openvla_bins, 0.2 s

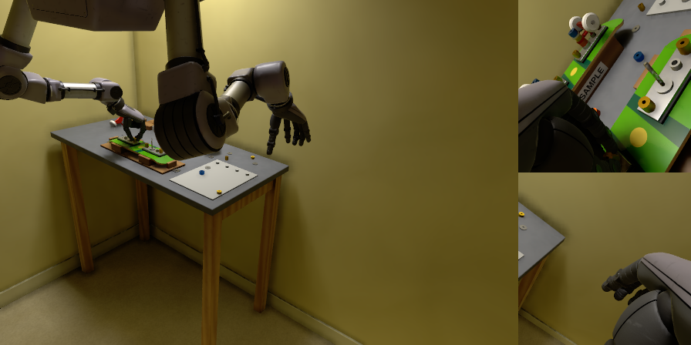R 61 -76 977, -9 90 43, 57 -31 76, 96, tips 15 -12 123, 26 105 124, 5 106 125, -16 106 122, -40 102 103. L -484 -135 1368, -16 84 51, -82 17 -54, 5, tips 16 -37 123, 21 -57 125, 5 -57 125, -11 -40 61, -27 -37 56. Base. Camera 1348, 8 -90 -43

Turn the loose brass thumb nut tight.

128 128 128 128 128 128 255 128 128 128 128 128 128 128 128 128 128 128 128 128 128 128 127 128 128 122 206 165 0 128 128 128 128 129 127 128 128 128 128 128 127 128 128 127 128 128 128
